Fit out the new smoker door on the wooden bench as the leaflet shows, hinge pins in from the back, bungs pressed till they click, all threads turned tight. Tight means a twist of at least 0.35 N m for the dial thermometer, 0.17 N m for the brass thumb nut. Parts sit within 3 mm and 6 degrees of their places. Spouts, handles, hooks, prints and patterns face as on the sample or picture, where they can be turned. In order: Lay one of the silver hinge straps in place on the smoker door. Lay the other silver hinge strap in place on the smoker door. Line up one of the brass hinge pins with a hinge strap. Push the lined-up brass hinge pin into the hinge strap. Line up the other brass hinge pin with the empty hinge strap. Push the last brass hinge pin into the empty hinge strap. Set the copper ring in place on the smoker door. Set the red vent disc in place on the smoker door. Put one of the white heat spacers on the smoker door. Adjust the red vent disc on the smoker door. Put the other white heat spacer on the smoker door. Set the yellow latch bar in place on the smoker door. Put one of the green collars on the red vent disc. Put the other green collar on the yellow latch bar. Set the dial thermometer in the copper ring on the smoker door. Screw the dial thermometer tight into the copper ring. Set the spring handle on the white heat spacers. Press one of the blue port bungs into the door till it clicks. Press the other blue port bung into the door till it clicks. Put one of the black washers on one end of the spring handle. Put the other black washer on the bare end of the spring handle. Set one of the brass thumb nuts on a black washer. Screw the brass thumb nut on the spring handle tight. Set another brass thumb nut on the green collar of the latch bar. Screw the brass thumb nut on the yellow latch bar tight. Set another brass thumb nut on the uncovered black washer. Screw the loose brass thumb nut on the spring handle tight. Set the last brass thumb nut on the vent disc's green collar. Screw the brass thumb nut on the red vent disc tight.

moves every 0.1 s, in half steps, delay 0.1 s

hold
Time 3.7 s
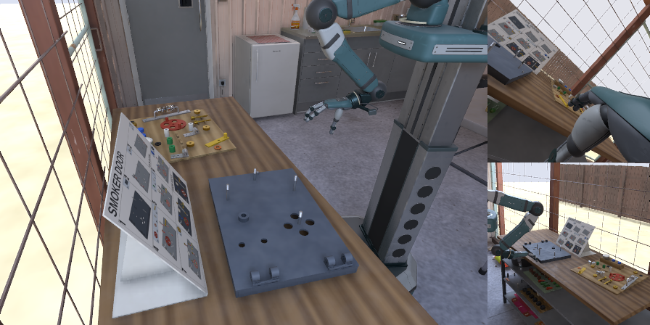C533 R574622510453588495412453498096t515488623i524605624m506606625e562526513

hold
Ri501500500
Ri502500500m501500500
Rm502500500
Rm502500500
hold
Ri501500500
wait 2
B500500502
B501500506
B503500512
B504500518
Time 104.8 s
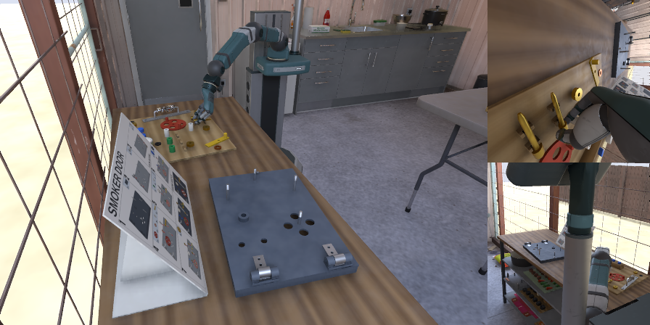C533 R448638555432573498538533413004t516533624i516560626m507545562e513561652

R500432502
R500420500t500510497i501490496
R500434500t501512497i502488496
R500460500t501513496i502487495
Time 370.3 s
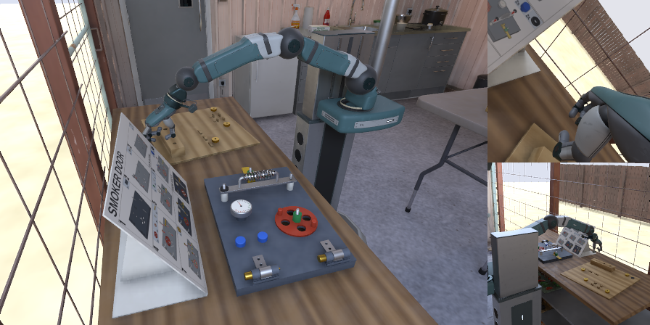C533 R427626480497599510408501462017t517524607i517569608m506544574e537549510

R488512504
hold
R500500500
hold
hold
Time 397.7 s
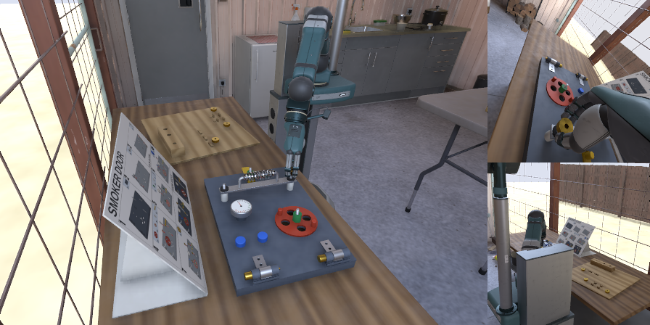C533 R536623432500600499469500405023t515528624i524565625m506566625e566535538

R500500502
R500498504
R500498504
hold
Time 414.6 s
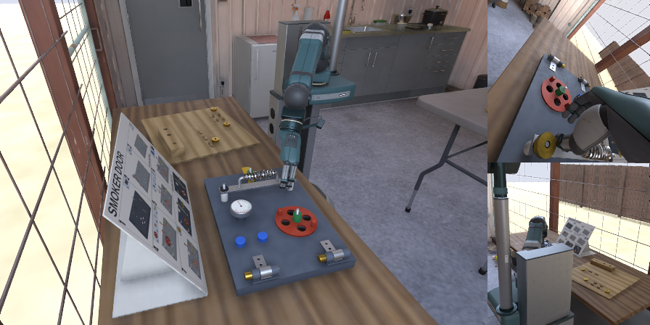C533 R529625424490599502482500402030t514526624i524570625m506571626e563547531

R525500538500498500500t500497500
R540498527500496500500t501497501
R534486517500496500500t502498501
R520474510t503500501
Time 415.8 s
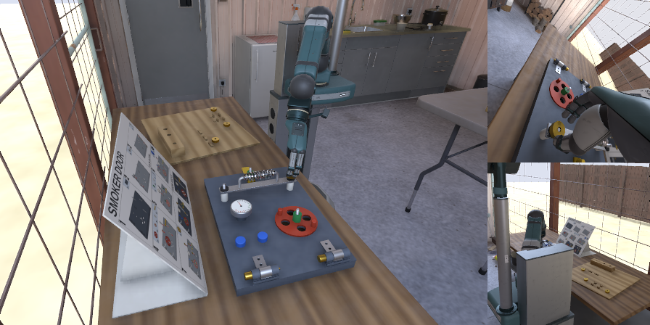C533 R536622432490599502484500401033t515523624i524570625m506571626e566535537

R518522484500496500500
R533508467500494500500
R521500456500496500500t500501500
R499500452
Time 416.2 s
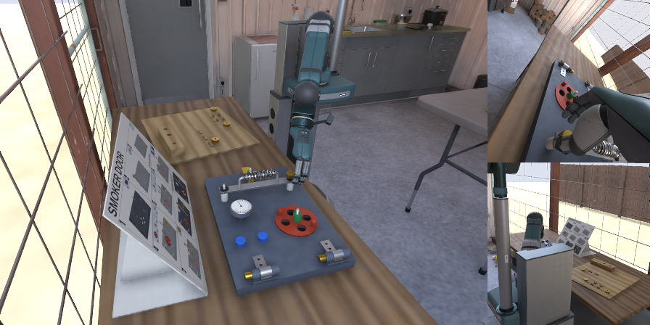C533 R540625427490599502486500401035t515521625i524570625m506571626e567538535

R475502462500502500500t499502500
R456500479500504500500
R452500505500506500500t497501500
R456500527498508500500
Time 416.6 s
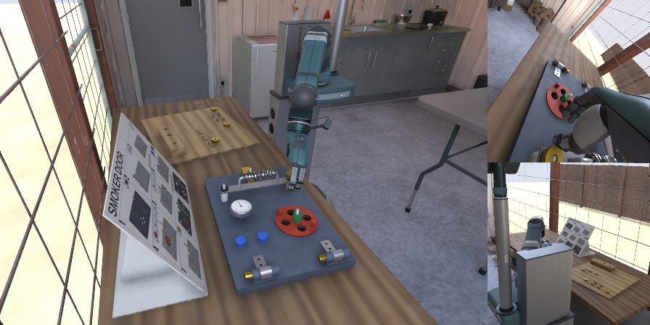C533 R534625420490599502484501401031t516525624i524570625m506571626e565548530

R477500542t497497500
R501500548t498497500
R525500538500498500500t499497500
R542498525502496500500t501496500
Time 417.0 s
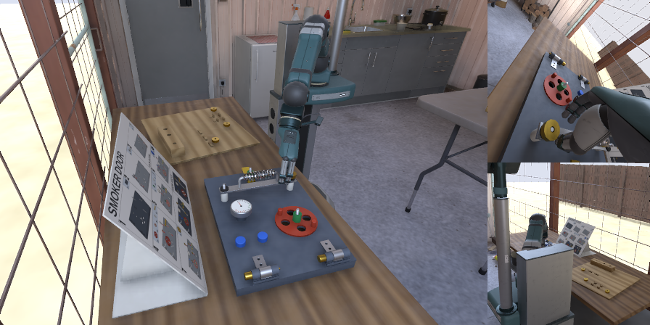C533 R530625429490599502481500402031t513524624i524570625m506571626e563541534

R534486517502496500500
R518474510t503500500
R504478504500500500500t502501500
R494490496
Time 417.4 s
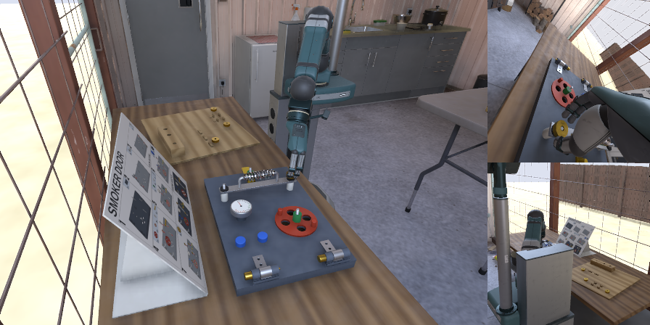C533 R536621432490599502484500401034t514522624i524570625m506571626e567534538

hold
hold
hold
R500514500
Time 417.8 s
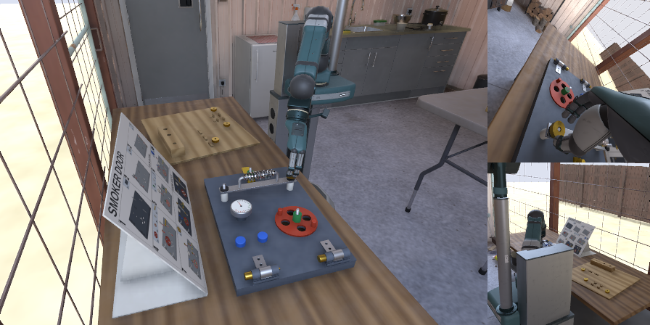C533 R536621432490599502484500401033t515522624i524570625m506571626e566535538

R504528498
R518522484500496500500
R531508469500494500500
R521500456500496500500
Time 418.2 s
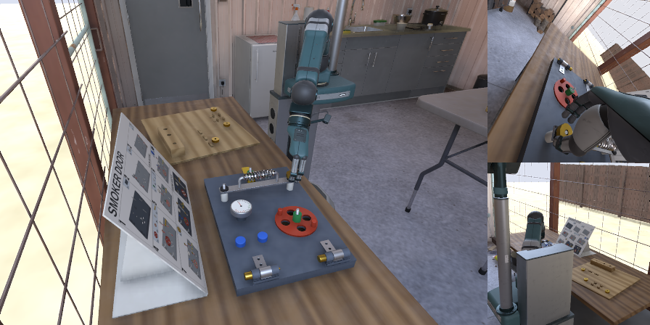C533 R538625429490599502486500401034t515521624i524570625m506571626e567537536

R499500452t500502500
R475502462500502500500
R456500479498506500500t498503500
R452500503498506500500
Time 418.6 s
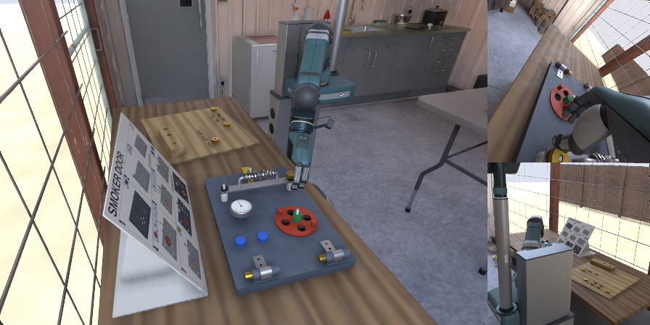C533 R535625420490599502485500401032t517524624i524570625m506571626e565548530

R458500525500506500500t497500500
R477500542500504500500t497497500
R501500548t499497500
R525500540500498500500t500496501
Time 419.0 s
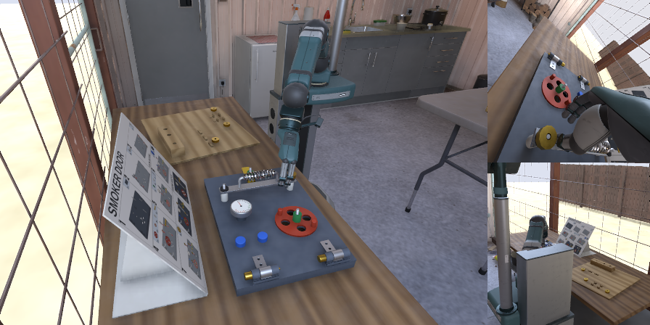C533 R530625428490599502481500402030t513525624i524570625m506571626e563541534

R544500523500494500500t501496501
R548500497500492500500t502497501
R544498477500492500500t503500500
R532486479t503502500
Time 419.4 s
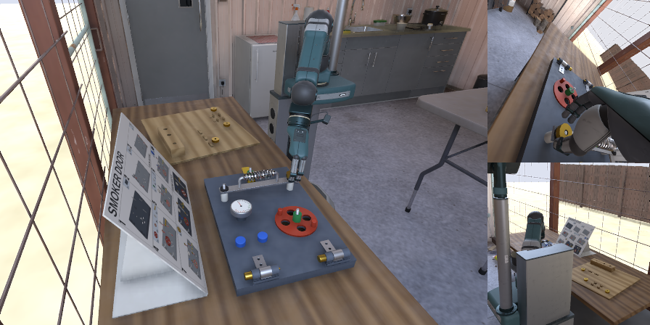C533 R539625428489599501486500401036t514519625i524570625m506571626e567538535

R516476492
R486478516500502500500t501502500
R461490531502508500500
R468496521
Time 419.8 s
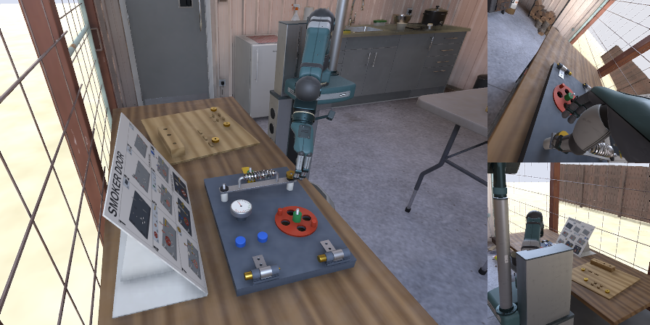C533 R537621431490599502485500401034t516522625i524570625m506571626e567535537

R488500508500502500500
hold
hold
R504508502500476520500i500501500
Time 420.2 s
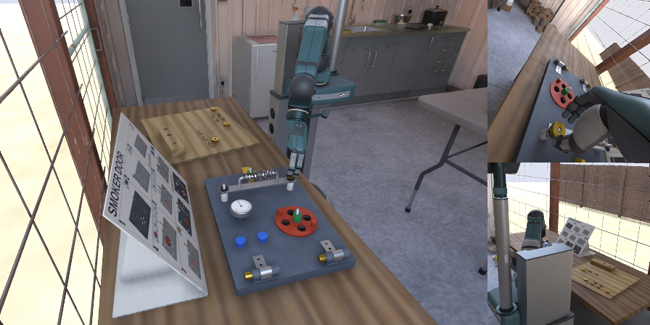C533 R536621432490599502484500401033t516522625i524570625m506571626e566535538

R510520504497452540500t500502499i500499500m500498499
R512524504497444548500
R508522504497450546500t499506500i500495500m500494500
R504514504498470528500t499504500i500495500
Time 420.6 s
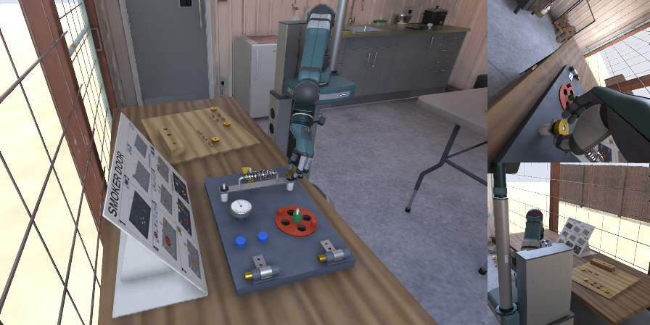C533 R536625432463593492518499402030t516524624i524569625m506569625e568533538

R502504502500490510500t500504500i500495500m500495500
Rt500498500i500495500m500500499
Rt500507498i500497499m500496498
Rt501520494i499492497m500491496
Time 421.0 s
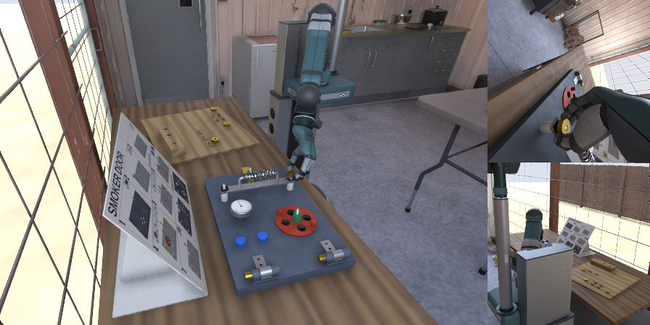C533 R536626432456589488527500404024t515527624i524565625m506566625e569532539

Rt502529490i498488496m500486495
Rt502522493i498490497m500489496
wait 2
Rt501521493
hold
R500500498500502496500
R498498498504518482500
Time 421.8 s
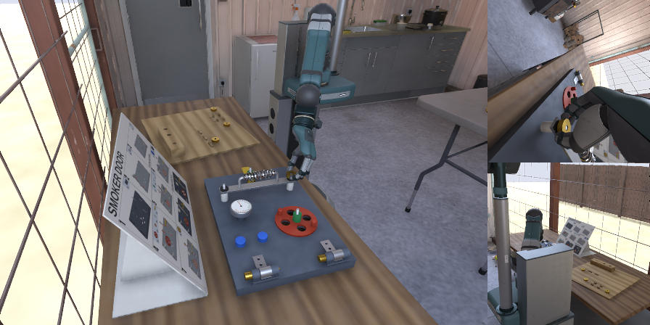C533 R536626432457590489525500403022t516528624i524564625m507565625e569533539

R494498496507534468500t502523493i499490497m499488496
R492498496505540464500t503524491i498489496m499487495
R492498498501542466500t504528490i498488496m499486495
R492500498499542468500t505531488i498487496m499485494
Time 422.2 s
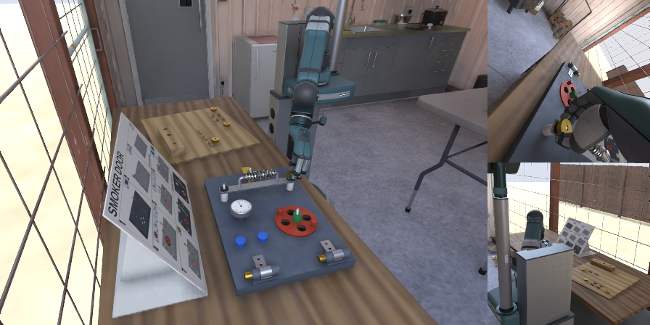C533 R536626432476597500501500400021t514528624i524563625m507565625e567535537

R492500500497542468500
R492500502495544470500i498488496
R492500502493542470500
R492500504488542472500
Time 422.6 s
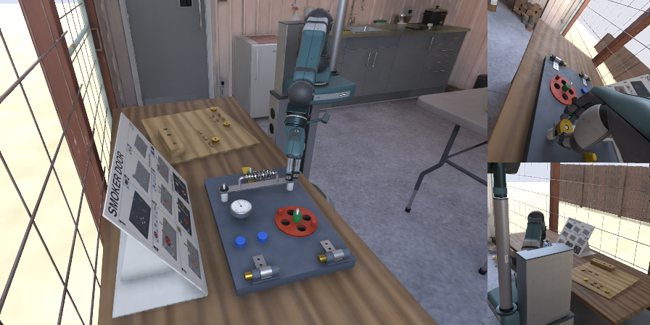C533 R536626432500600500470500405020t513528624i524562625m506566625e566536537

R492500506486542472500
R492502506484542472500
R492502508484540474500t510530488m499483494
R494502506488526484500
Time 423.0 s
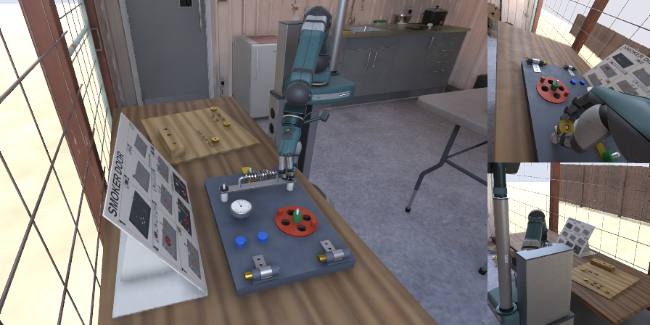C533 R536626432519597486442500419020t510529624i524562625m507567625e565535538

R496502504496510494500
R496502504
Rt512530488m498482493
R500500500500500500500
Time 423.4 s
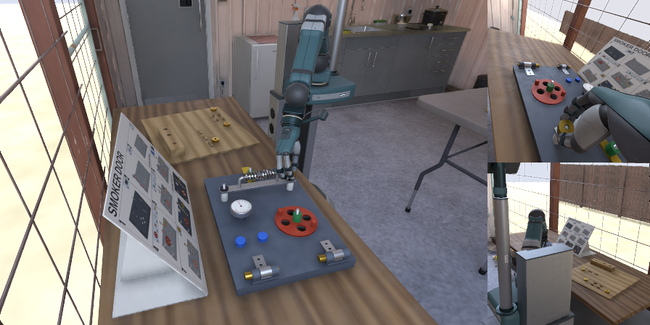C533 R536626432522596481436500423020t511529624i524562625m507567625e565534539

hold
hold
Rt513530487
Rt511526490i498490496m500485494
R496500502t505511497i499496498m500493498
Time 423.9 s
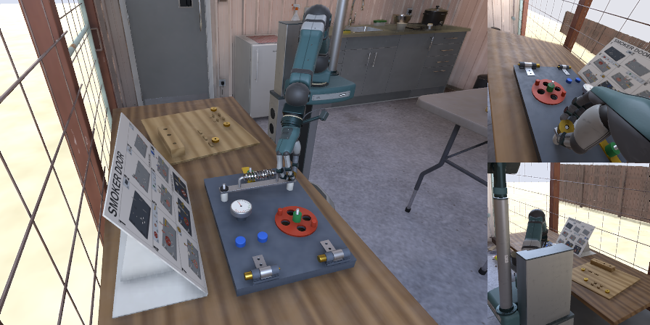C533 R536626432522596482436500423020t512529624i524562625m506567625e565534539

R494502504t499499500i500501500m500501500
Rt499497500i500503500m499503500
R496502504500502498500t499496500i500504500m499504500
hold
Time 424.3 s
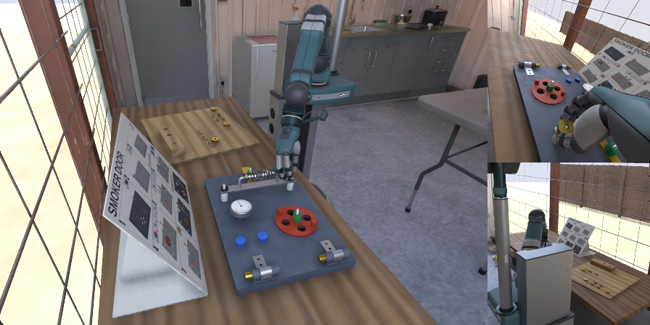C533 R536626432522596481436500423025t512527624i525564625m506569625e565534539

R498500502t500498500m500501500
Rm500498500
hold
hold
R502498498506476518500
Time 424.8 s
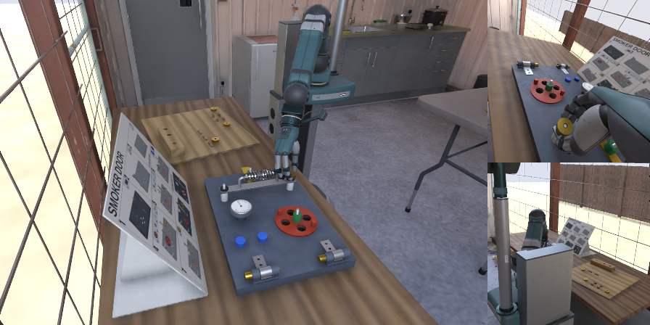C533 R535626432522596481436500424029t511524624i525567625m506569625e565533539

R506498496511452538500i499499500
R508500496511444544500
R506498498511442546500
R508498498511442546500
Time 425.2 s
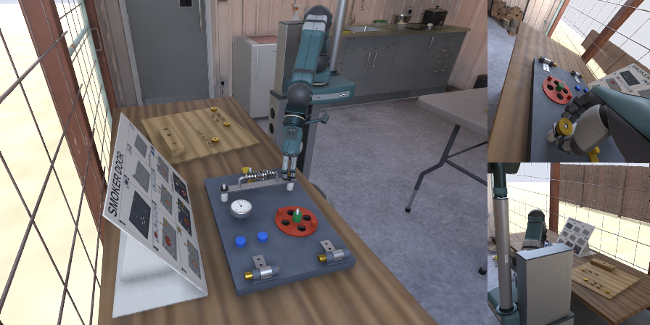C533 R535626432500600493466493406029t511524624i524567625m506569625e566534538

R510500500511444546500
R510502500511444546500
R508502500509448544500t504504501i500501500m501496500
R504502502506468528500
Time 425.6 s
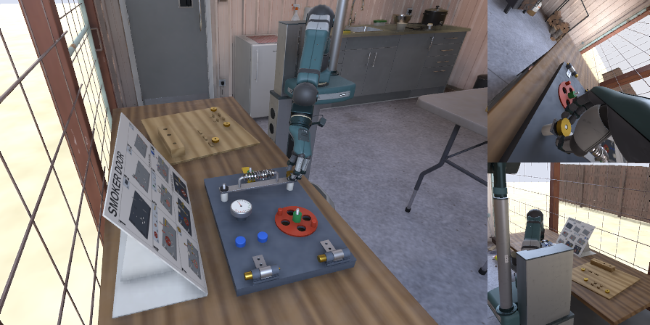C533 R536626432468594494511497401029t512524624i524567625m506569625e568534538

Rt503504500m501496500
Rt501505499i500497500m500498499
R502500500500500500500t502516495i499491498m499492497
Rt503527490i498485496m499486494
R500500500t503530488i498484495m499485493
Rt503530488i498484495m500484493
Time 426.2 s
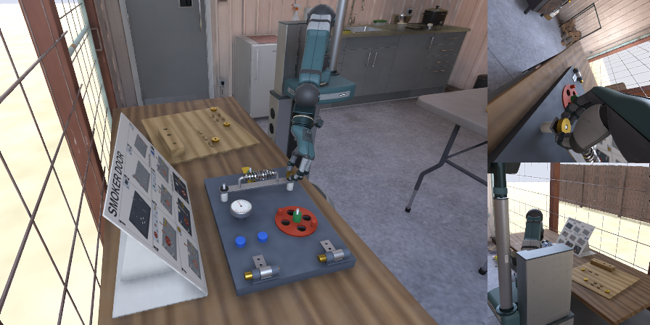C533 R536626432461592492521500402022t514529624i524566625m506566625e568533538

Rt503527490i498486495m500486494
Rt502521493i498489497m500489496
R500500500500502498500
R498498498502518484500i498490497
R494498498505534470500
R494498498503540466500t503523492i498489496m499488495
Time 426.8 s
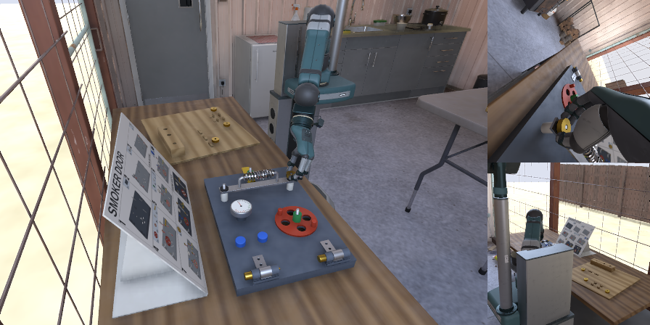C533 R536626432468595496512500401022t513529624i524566625m506566625e567535537

R494498498501540468500t505524491i498488496m499488495
R492498498499540470500t507527490i498487496m499487495
R492498500495542470500t509530488i497486495m500486494
R494498500492542472500m500486495
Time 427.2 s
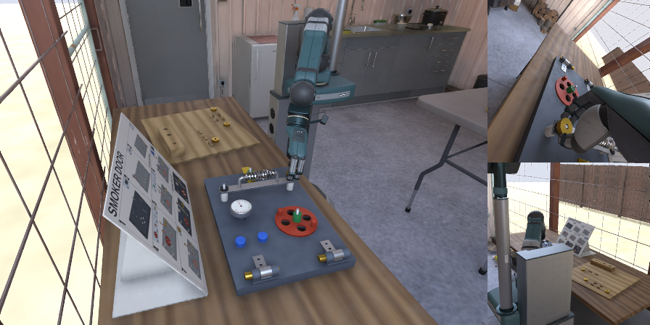C533 R536626432492600502481500402020t509530623i525564625m506565624e566536537

R494498502490540474500t512530489i497487496
R492498504488540474500t514529489
R492500504488538474500
R494500504492524484500t518529489m499484494
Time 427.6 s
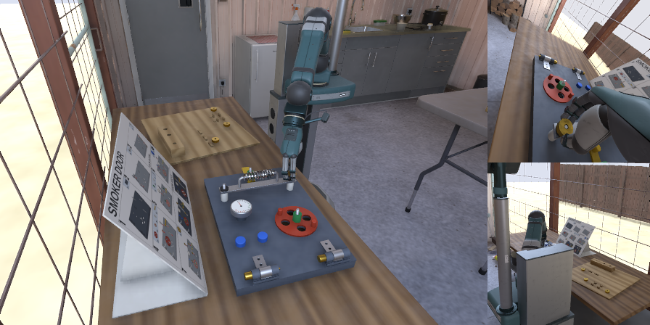C533 R536626432512599494452500412018t504531623i524563625m507565625e565535538

R496500504496510494500
Rt520529489m499484493
hold
Rt515522493i498490496m499487495
